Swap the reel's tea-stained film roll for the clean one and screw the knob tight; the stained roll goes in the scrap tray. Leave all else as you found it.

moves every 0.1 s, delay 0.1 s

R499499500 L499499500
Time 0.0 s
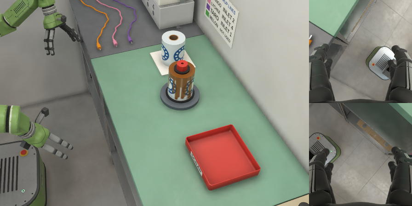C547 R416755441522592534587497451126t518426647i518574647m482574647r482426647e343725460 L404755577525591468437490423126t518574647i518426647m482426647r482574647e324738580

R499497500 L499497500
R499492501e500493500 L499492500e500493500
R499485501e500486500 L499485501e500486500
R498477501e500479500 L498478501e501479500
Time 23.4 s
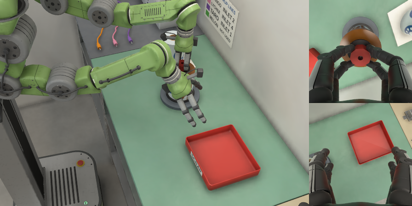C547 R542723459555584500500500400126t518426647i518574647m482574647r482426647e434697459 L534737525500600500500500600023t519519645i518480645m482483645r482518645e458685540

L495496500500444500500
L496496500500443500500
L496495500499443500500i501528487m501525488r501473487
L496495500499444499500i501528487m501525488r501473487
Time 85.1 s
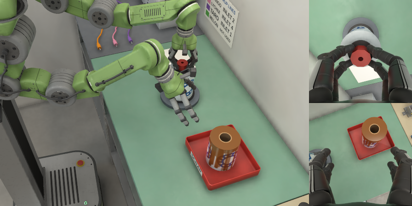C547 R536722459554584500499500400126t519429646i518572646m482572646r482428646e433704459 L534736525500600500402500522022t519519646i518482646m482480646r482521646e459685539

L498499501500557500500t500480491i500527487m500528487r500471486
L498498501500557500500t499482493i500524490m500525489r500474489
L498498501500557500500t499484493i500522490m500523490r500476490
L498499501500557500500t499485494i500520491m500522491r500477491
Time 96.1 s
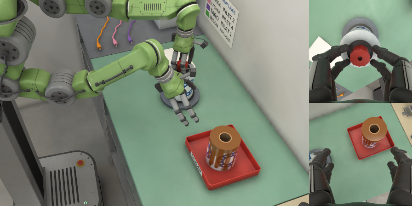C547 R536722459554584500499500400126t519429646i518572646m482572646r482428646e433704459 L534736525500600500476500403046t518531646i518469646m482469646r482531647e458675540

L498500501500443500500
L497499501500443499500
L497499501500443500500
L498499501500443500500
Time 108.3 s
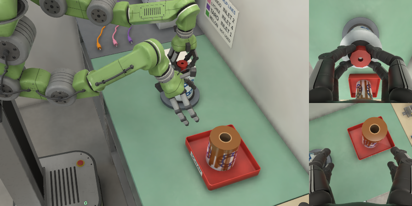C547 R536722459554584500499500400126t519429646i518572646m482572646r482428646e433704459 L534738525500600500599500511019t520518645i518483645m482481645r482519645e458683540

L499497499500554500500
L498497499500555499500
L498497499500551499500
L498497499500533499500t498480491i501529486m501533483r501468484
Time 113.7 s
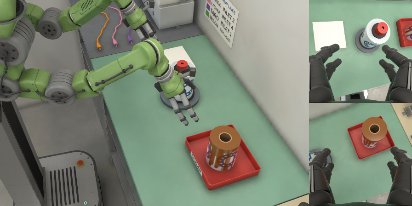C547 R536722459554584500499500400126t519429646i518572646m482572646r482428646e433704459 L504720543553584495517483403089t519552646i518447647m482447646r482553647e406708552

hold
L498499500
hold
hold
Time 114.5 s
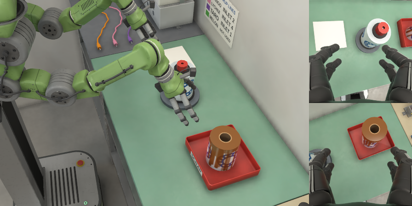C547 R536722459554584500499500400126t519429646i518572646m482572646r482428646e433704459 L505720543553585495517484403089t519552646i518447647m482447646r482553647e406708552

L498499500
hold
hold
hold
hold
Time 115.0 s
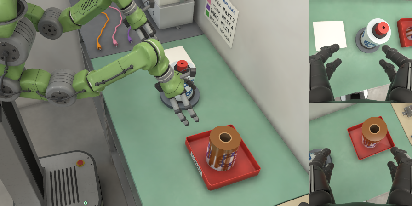C547 R536722459554584500499500400126t519429646i518572646m482572646r482428646e433704459 L504720543553585495517484403089t519552646i518447647m482447646r482553647e406708552

done
